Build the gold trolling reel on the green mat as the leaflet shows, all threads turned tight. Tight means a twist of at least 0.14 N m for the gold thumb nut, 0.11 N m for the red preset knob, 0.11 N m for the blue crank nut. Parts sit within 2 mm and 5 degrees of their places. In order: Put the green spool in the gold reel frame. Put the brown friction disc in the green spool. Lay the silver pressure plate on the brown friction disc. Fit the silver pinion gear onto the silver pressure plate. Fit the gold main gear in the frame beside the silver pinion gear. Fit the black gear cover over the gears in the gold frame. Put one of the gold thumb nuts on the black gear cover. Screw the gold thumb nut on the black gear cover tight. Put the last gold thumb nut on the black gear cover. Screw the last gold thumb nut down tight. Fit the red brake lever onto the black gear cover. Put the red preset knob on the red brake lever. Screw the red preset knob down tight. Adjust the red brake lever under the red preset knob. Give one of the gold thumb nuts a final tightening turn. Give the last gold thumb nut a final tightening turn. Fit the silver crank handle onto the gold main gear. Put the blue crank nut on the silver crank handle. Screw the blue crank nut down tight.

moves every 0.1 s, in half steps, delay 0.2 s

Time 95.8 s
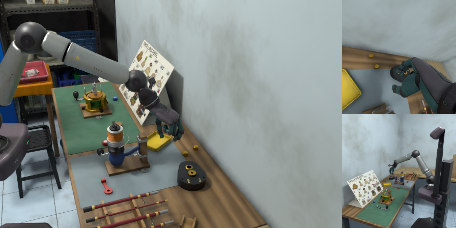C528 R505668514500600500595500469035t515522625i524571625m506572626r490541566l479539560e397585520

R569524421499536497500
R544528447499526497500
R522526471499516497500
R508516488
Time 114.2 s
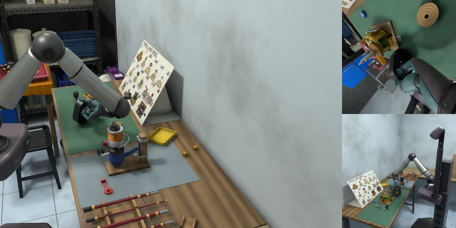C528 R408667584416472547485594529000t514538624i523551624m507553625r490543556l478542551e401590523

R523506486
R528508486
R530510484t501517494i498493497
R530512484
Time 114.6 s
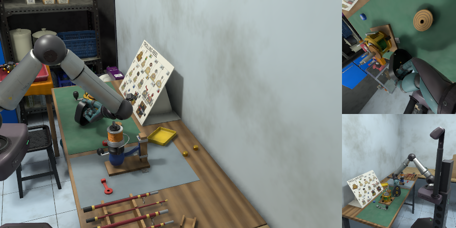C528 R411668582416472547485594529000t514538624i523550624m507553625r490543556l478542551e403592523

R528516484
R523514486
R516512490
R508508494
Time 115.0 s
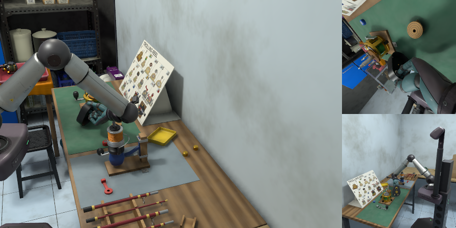C528 R417670579416472547484594529000t514538624i523551624m507553625r490543556l478542551e407595522

hold
hold
hold
R503502499494500498500t501513496i499495498m499495498
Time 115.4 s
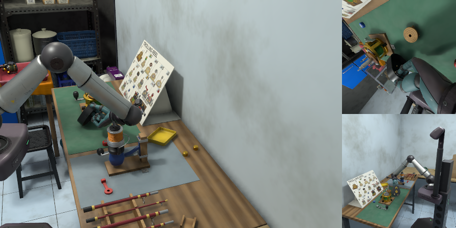C528 R419672578417471547484594529000t514537624i523551624m507553625r490543556l478542551e407596522

R508502496490498497500t500504498i500498499m500498499
R510502495487498496500t500499500i500501500m500501500
R510502495487498496500
R510500495487498496500t500498500i500502500m500502499
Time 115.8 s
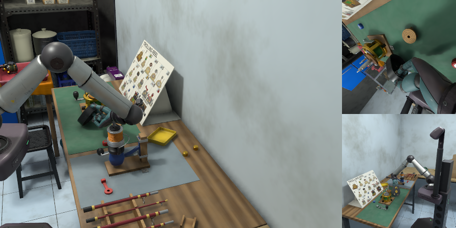C528 R420672578416475548485596525001t514536624i524552625m507554626r490543556l478542551e407596523

R510500495487498494500t500499500i500501500m500500499
R511500493486498491500t501492500i500510500m500509499r500499501l500499501
R509502492483498488500i500508500r500499502
R509502492481498488500t502488500i500513500m499514500r500498506l501498505
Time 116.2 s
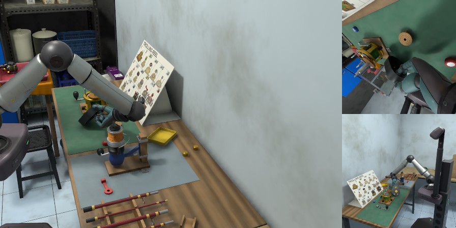C528 R422673577415482549488598517008t513533624i524555625m507557625r490543556l478541551e406595524

R508504494481498486500t501496500i500507501m500506501r500500505l500499504
R509504497481498486500t500495500i500509501m500507501r500499503l500499503
R509504497481498486500t500497500i500508500m500504500r500500502l500500502
R508506496485498483500t500495500i500509500m500505500r500500502
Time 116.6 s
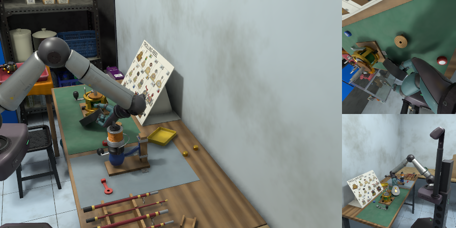C528 R424674576413494549496600505029t515524624i524568626m507569625r490541561l478540556e403593526

R506508495488500479500t500496500i500507499m500504500r500500502l501500502
R504508493488500477500t500495500i500507500m500504500r500500502
R504508495486500477500t500494500i500507499m500505500r500500502l500500502
R503510497486500477500i500505500m500504500l500500502
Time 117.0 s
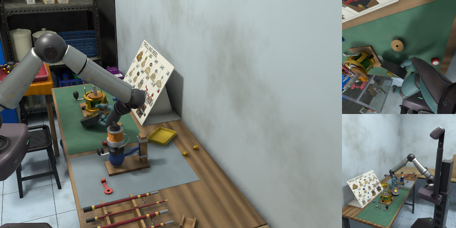C528 R426676576413509549508600496042t515519624i524578625m507574625r490541564l479539558e400590528

R503512497486500477500t500495500i500505500m500505500r500499501
R501512496487500475500r500499501
R501512498487500475500t500496500i500504500m500505500
R498512499486500472500i500502500
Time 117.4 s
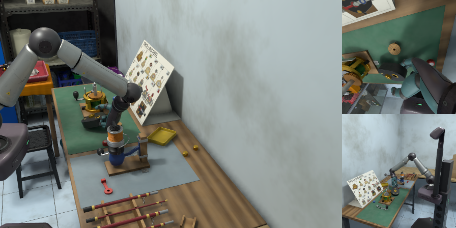C528 R427679575416525547522597487054t515513624i524585625m507580625r490540565l479539559e395586530

R498512499486500472500t500497500
R498514499486500472500i499499500
R498514499485500474500m500501500
R498514499486500472500i500498500
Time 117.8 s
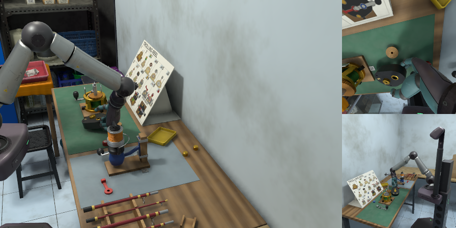C528 R427683575421543544537590479060t515510624i524587625m507583625r490540566l479539560e389582532

R496514499484500472500
R496514499484500470500i500498500
R498512499484500472500i500498501
R501508498487500475500i500498501
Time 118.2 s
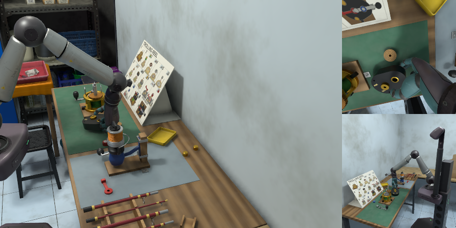C528 R427686575430559539552580471060t515510624i524586625m507584625r490540566l479539560e382578534

R504504495490500480500
R504500495491500482500i500498500
R506500494492500485500
R508494494493500487500
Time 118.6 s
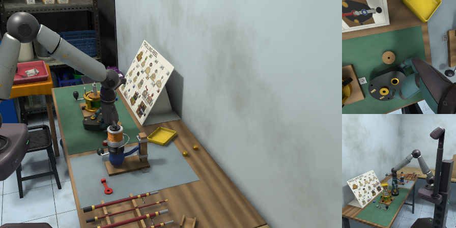C528 R428688575439571534562570465059t515510624i524585626m507584625r490540566l479539560e377576536

R509490490
R511486491495500494500
R512486489497500495500
R514488490
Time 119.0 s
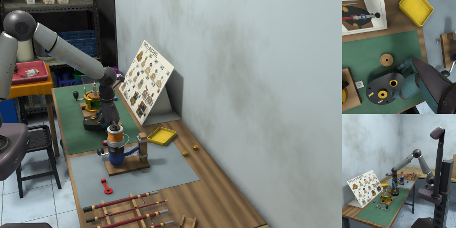C528 R430687574443576532566565463059t515510624i523584626m507584625r490540566l479539560e375575536

R514492490
R511494491i500501500
hold
hold
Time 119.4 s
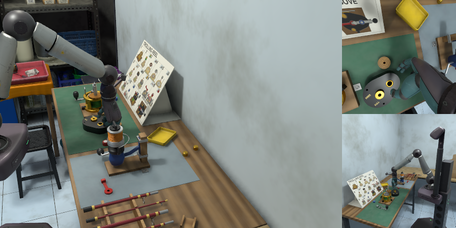C528 R433686572444577531567564463059t515510624i523584626m507584625r490540566l479539560e376575536

hold
R498482499
R497468501500498500500t500506500i500495500m500494500
R497462503497486495500t500512500i500489500m500488500
R494470505496472492500i500489500
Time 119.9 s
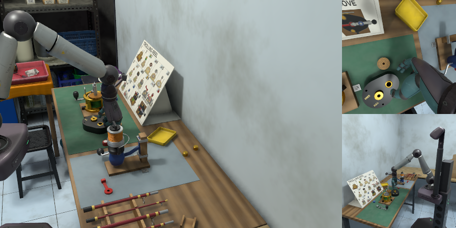C528 R433684572444577531567564463059t515510624i523584626m507584625r490540566l479539560e375575535

R493478508495458488500t501503500i500499500m500499500
R491484508496452486500t501508499i500497499m500497499r500500498l500500498
R489484509497448484500t501500500m500498500r499500500l501500500
R486486510497448484500t500506499i500493499m500494499r500500499l500500499
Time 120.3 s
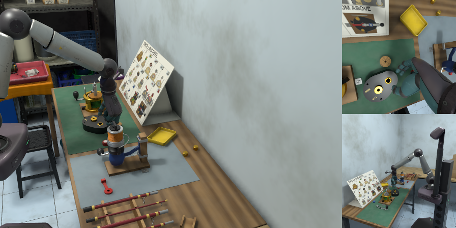C528 R432679573443580519576560474040t515520624i524576626m507575625r490540566l479539560e372573535

R486488512498448485500t499499500i500498500m500499500r500500501l500500501
R486492512498448485500t500505499i500499500m500499499
R484492512501448484500t500498501i500501501m500502501r500500501
R483494514503448484500
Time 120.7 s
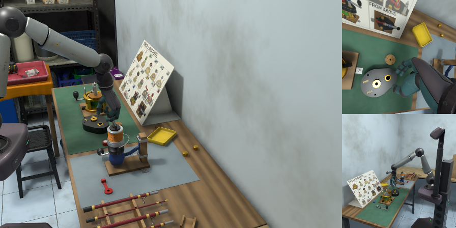C528 R431677574448586500586552499032t515524624i524571625m507571625r490540565l478539559e368571533

R483494514505448485500
R484494512505448485500
R482494511507448485500
R482492509507448485500
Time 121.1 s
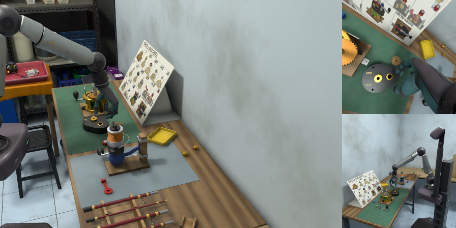C528 R428677576459590486586543528035t515522625i524571626m507572626r490540566l478539559e365570530

R482494509508448488500
R482494509510448488500
R482496509510448488500
R482494509512448489500
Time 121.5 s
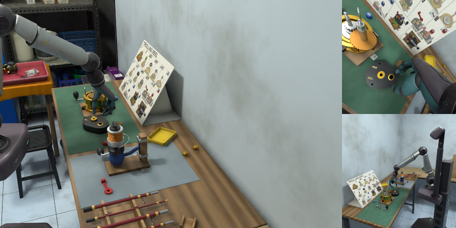C528 R426676578473594479575535556035t515522625i524571626m507572626r490540566l478539559e363568526

R482494509514448490500
R483494507513448492500
R484494505513448492500
R483494507515448492500
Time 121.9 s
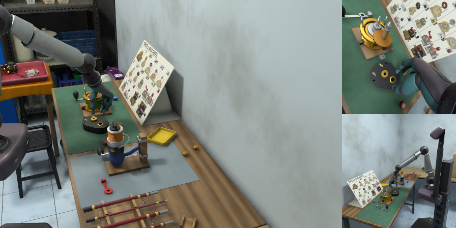C528 R424675580486597479555525580035t515522625i524571626m507572626r490540566l478539559e363567521

R483496507516448495500
R486496506516446497500
R486496506515446498500
R486496506515446498500e528508484
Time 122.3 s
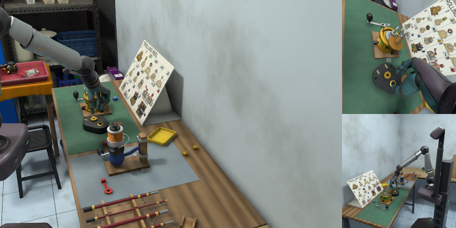C528 R421675582496599485527516595035t515522625i524571626m507572626r490540566l478539559e365568516

R486498506517448499500
R488502505516450501500
R491510503514458502500
R494514500510468501500
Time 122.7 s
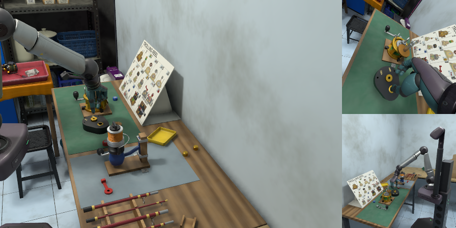C528 R419674584501600494495506600035t515522625i524571626m507572626r490540566l478539559e371569513

R494512500506480500500
R496506499
hold
hold
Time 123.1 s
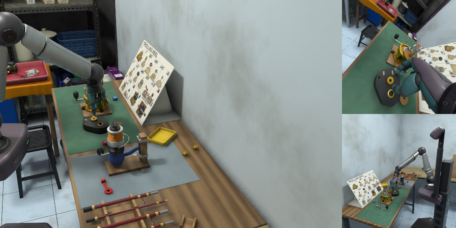C528 R418677585501600500476500597035t515522625i524571626m507572626r490540566l478539559e376572511

hold
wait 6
R496516499
R494534498499500502500
R492546498
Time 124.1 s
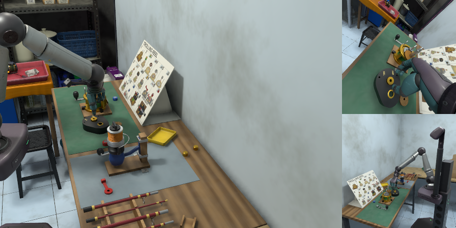C528 R418677585501600500476500597035t515522625i524571626m507572626r490540566l478539559e377572511

R494544498t500506500i500494500m500494500
R496536499
R496526499t500506500i500493500m500494500
R498514499t500505500i500493500m500494500
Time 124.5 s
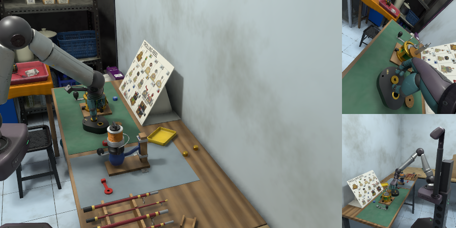C528 R417685585499600500476500597027t515526625i524567626m507568626r490540566l478539559e383575512

Rt500500499i500496500m500494500
R499502497t500502499i500497499m500499499
Rt501513497i499493498m499496498r500500499l501500499
Rt502525492i498490496m499493496r500500497l501500497
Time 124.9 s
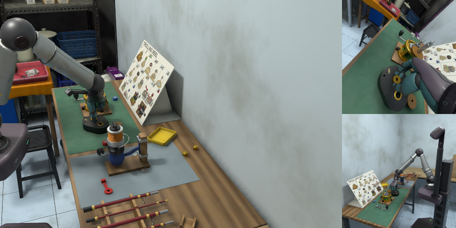C528 R417687585500600500476500597022t515526625i524563626m507563626r490540566l478539559e384575512

Rt503531489i498486495m499489495
Ri498485495m500489495r500500497
Rm500488495r500500497l500500498
Rt504528489l501500498
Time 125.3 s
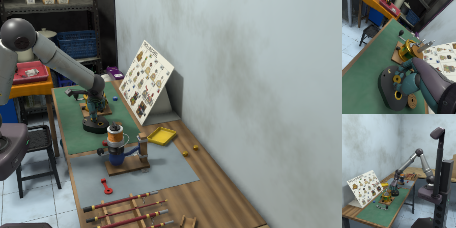C528 R418687585499600500476500597018t514529624i524563625m506563625r490540563l479539557e384576512

Rr500500497l501501498
Rr500500497l500501498
R499498497
R499482497t505528489i497484494r500501498l500500498
R499462497
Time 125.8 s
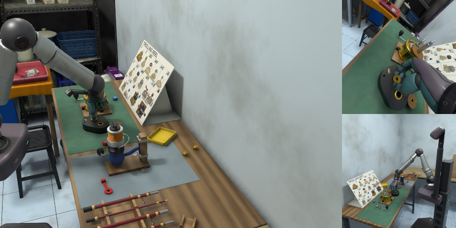C528 R418687585499600500476500597018t514530624i525563626m506563625r490540559l479540554e384576512

R498434499r500501498l500501498
R498414499
R498396499
R499386497500502500500r499502499
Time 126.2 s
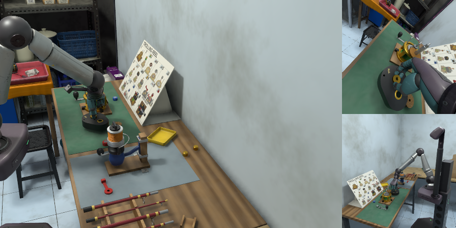C528 R417680585500600500476500597018t515530624i525563626m506563625r491541557l479541552e377572511

R497380501500506500500
R498380508500512500500
R494386527500520500500
R491396550500526500500
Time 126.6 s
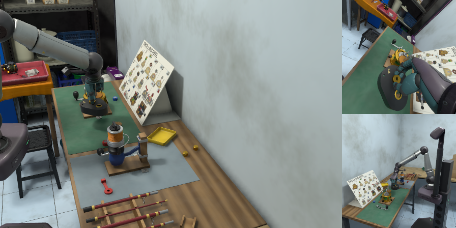C528 R418660585500600500478500598018t515530624i525563626m506563625r490543556l478541551e364567511

R485418575500530500500
R483440595500530500500
R478462609500530500500
R479476615500530500500
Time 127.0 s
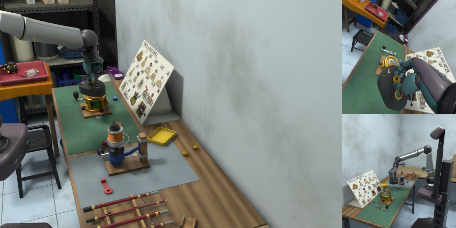C528 R416643595500600499494501600018t515530624i525563626m506563625r490543556l478541551e358566513

R479492613503532499500
R480506605503530499500
R485534575503526499500
R491556543502520501500
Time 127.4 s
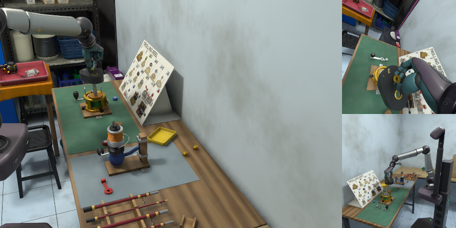C528 R413640615500600499512501599018t515530624i525563626m506563625r490543556l478541551e362567520

R496562513
R497550501
R497528497
R499512497501500498500
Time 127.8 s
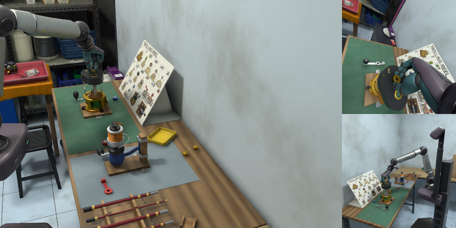C528 R411649624499600500523500597018t515530624i525563626m506563625r490543556l478541551e366569524

hold
hold
Rt505528490i496483494m499489496
hold
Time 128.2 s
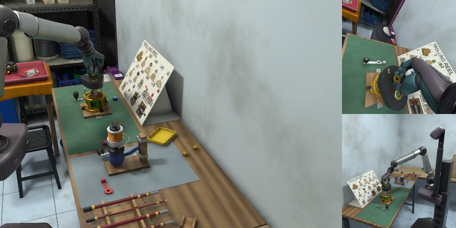C528 R411651624500600500523500597018t515530624i525563626m506563625r490543556l478541551e366569524

hold
hold
hold
hold
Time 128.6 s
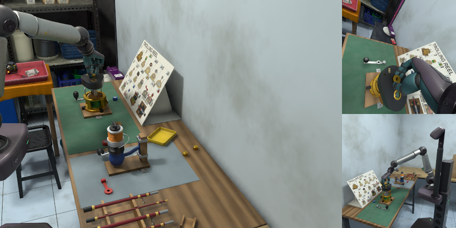C528 R411651624500600500523500597018t516530624i523564626m506562625r490543556l478541551e366569524

R497496497500496500500
R497494497500492500500
R497496497500492500500
hold
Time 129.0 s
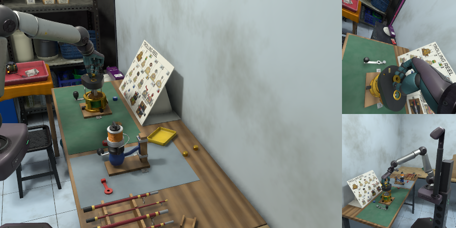C528 R411651623500600500522500598018t516530624i523564626m506562625r490543556l478541551e367569524

Rt502528489
hold
R499496497
hold
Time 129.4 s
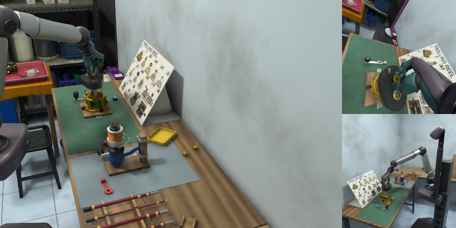C528 R411651623500600500519500598018t516530624i523564626m506562625r490543556l478541551e367569524

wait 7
R499500497
R499502497501502498500
R499506497
R497510497
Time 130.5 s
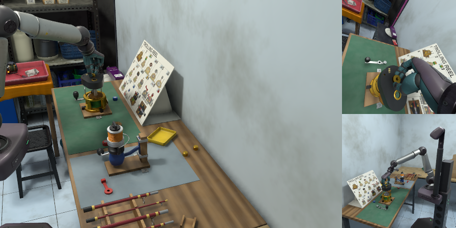C528 R411651623500600500519500598018t515530624i523564626m506562625r490543556l478541551e367569524

R497512497
R497512497
R498510499
R498512499
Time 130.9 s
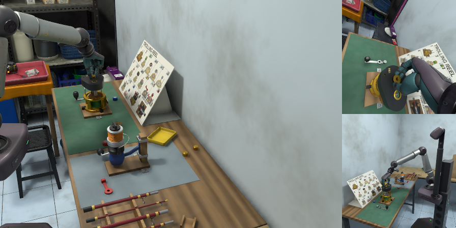C528 R411653623500600500520500598018t515530624i523564626m506562625r490543556l478541551e367569524

R498512499
R499512497t502528489
R497512497
R497512497
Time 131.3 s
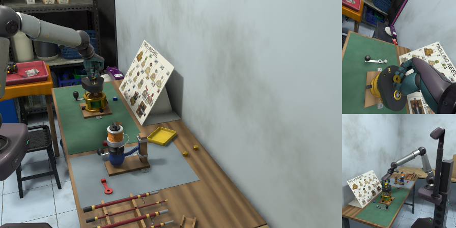C528 R411656623500600500520500598018t515530624i523564626m506562625r490543556l478541551e368570525

R497512497
R499510497
R499510497
R499510497
